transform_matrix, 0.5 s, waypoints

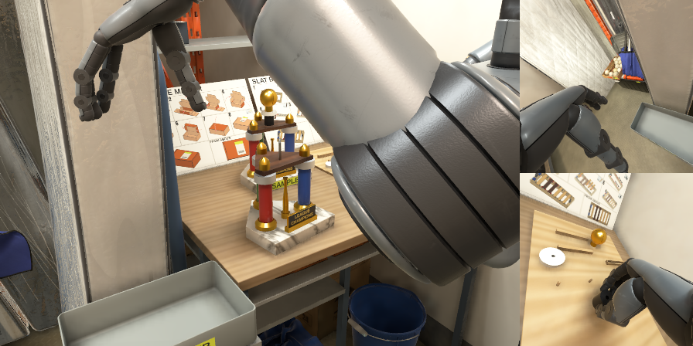R 524 -398 53, 1 -3 -100, 58 -82 3, 21, tips 17 27 123, 25 65 124, 6 65 124, -13 40 63. L 291 440 408, 0 -1 -100, -64 -77 1, 96, tips 17 13 122, 29 -106 123, 6 -107 125, -18 -107 121. Base. Camera -162 645 509, 71 -59 -38, -65 -76 -3
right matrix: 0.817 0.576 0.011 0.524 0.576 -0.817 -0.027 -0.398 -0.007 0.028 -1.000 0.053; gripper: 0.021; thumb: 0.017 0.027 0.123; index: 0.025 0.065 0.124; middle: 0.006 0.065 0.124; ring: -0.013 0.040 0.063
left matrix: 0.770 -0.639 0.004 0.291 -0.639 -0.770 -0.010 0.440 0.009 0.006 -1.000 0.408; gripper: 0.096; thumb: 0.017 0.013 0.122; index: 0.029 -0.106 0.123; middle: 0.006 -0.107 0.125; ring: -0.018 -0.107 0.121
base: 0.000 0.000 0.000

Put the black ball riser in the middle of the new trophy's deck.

right matrix: 0.717 0.697 0.010 0.540 0.697 -0.717 -0.025 -0.268 -0.010 0.025 -1.000 0.120; gripper: 0.006; thumb: 0.018 0.040 0.120; index: 0.024 0.059 0.123; middle: 0.006 0.058 0.122; ring: -0.013 0.041 0.058
left matrix: 0.769 -0.639 0.004 0.291 -0.639 -0.769 -0.011 0.441 0.010 0.006 -1.000 0.408
